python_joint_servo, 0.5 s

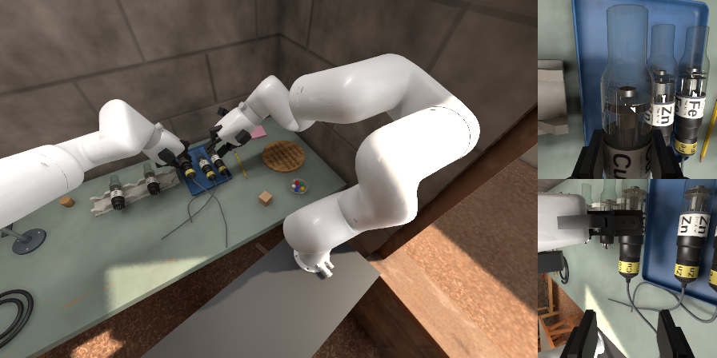R joints -13 -22 2 142 58 67 -31, 454 -241 170, 25 73 -63, -2 -65 -76, 49. L joints 29 32 14 83 9 49 29, 558 -142 96, 6 -37 -93, -13 -92 36, 37. Camera -44 -48 650, 48 -40 -78, -64 -77 0
right.servo_j([-0.234, -0.383, 0.035, 2.471, 1.005, 1.164, -0.545])
right.gripper.move(0.049)
left.servo_j([0.504, 0.566, 0.251, 1.450, 0.151, 0.852, 0.499])
left.gripper.move(0.037)

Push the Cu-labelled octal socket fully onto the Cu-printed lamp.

right.servo_j([-0.282, -0.452, 0.088, 2.400, 0.723, 1.147, -0.463])
left.servo_j([0.542, 0.660, 0.235, 1.450, 0.122, 0.762, 0.515])
left.gripper.move(0.000)
